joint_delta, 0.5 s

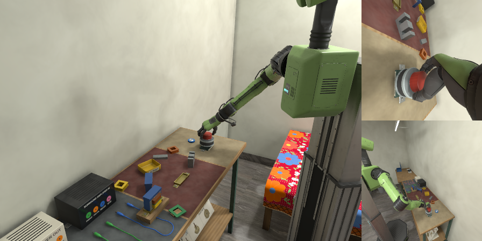R joints -41 63 92 -17 34, 316 -546 85, 8 -47 -88, 97 22 -3, 65, tips 15 7 125, 23 87 125, 7 87 126, -10 40 64. Torso joints 833. Camera 623 892 816, -9 -91 -40, -99 11 -1

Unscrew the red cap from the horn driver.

R704347529012644501t500500500i500500500m499500500r500501502
